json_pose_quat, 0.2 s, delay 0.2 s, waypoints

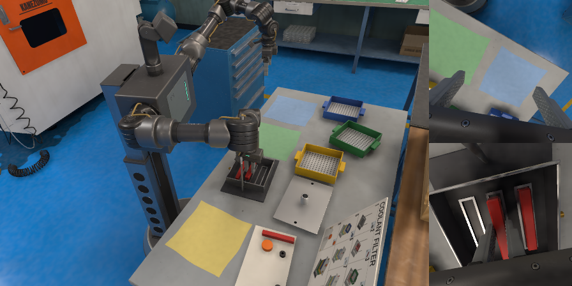R 429 -33 55, 0 0 -100, -99 14 0, 17. L 437 460 309, 0 0 -100, 0 100 0, 110. Base. Camera 619 -991 1041, -26 72 -64, 96 26 -9
{"right": {"position": [0.429, -0.033, 0.055], "rotation": [0.001, -0.656, 0.755, 0.000], "gripper": 0.017}, "left": {"position": [0.437, 0.460, 0.309], "rotation": [0.000, 0.000, -1.000, 0.000], "gripper": 0.110}, "base": [0.000, 0.000, 0.000]}

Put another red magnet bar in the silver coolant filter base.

{"right": {"position": [0.429, -0.032, 0.041], "rotation": [0.002, -0.656, 0.755, 0.001], "gripper": 0.000}, "left": {"position": [0.435, 0.460, 0.309]}}
